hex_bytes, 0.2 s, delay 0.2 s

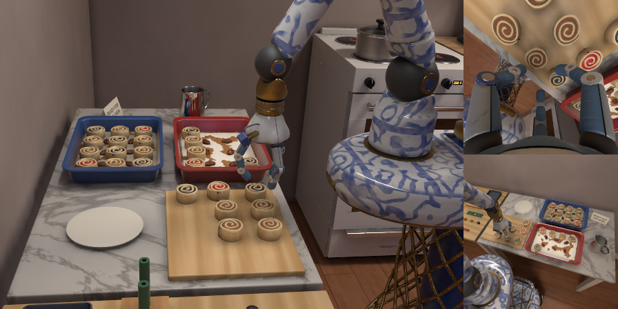R 97 526 1049, 0 100 1, -41 -1 91, 54, tips 0 -35 146, 30 18 146, -30 17 147. Base. Camera 631, 2 41 91, 100 -5 0

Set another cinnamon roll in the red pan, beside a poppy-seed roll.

85969B8788017FE88A9E0800800800800800800800800800800800800
